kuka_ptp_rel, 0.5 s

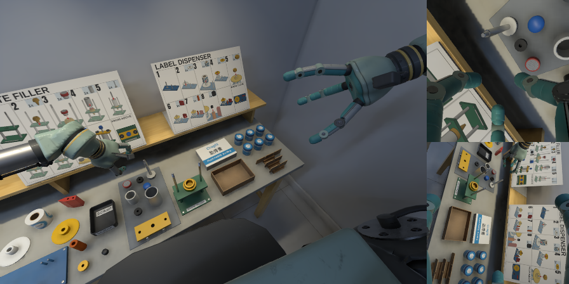R joints 27 125 -32 123 -23 56 146, 338 -329 1272, 38 71 -60, 90 -15 40, 142, tips 0 -82 147, 71 41 147, -71 41 147. L joints 85 40 -101 102 -137 72 -127, 584 170 977, 40 -12 -91, -92 -7 -40, 47, tips 0 31 147, 27 -15 146, -27 -15 146. Torso joints 466. Base. Camera 99 -28 1502, 64 -23 -73, -34 -94 0

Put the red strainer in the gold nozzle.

R: PTP_REL {A1 0.13, A2 0.07, A3 -0.09, A4 0.09, A5 0.02, A6 -0.01, A7 -0.01}
L: PTP_REL {A1 -3.77, A2 -10.01, A3 -4.70, A4 -24.46, A5 17.33, A6 5.61, A7 -22.87}
L: GRIP(47.1)
